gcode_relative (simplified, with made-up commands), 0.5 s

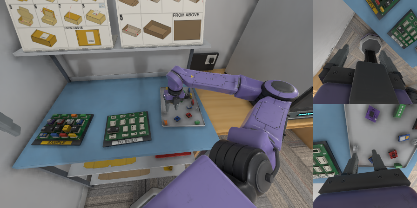R 414 -362 65, 1 1 -100, -38 -92 -1, 42. L 441 210 309, 0 0 -100, 0 -100 0, 94. Base. Head -35 48. Camera 115 -46 570, 55 -39 -74, -58 -82 0

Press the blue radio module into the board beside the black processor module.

T1 G91 G1 X-24.3 Y-89.9 Z-5.9 A0.1 B0.4 C1.4 S41.7
